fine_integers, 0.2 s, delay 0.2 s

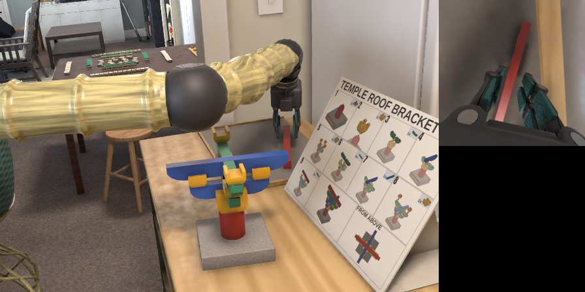R 913 36 76, 12 29 -95, 92 -39 -1, 34. Camera 400 -1163 560, 23 90 -38, 96 -28 -7
91260,3608,7568,-24509,-16162,-3909,3432

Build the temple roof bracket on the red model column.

91259,3546,4190,-24509,-16162,-3904,3432
